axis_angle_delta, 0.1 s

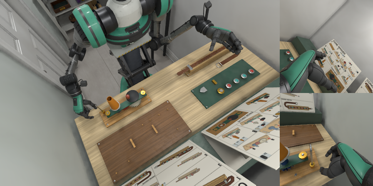R 324 -422 52, 29 32 -90, 74 -68 0, 24, tips 15 20 125, 15 74 125, 7 44 74, -10 40 66, -21 39 59. L 487 261 271, 80 -60 -5, -60 -80 -2, 96, tips 15 12 123, 21 -106 124, 4 -106 125, -13 -107 122, -28 -104 102. Base. Camera 684 -247 770, -40 14 -91, 51 86 -9

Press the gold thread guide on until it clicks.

right position: -0.1 -2.7 1.9; rotation: -0.42 0.91 0.03 0.1; gripper: 2.4; thumb: 0.0 0.0 0.0; index: 0.0 0.0 0.1; middle: 0.0 0.0 0.0; ring: 0.0 0.0 -0.1; little: -0.1 0.0 0.0
left position: 0.0 0.0 0.0
base: 0.0 0.0 0.0
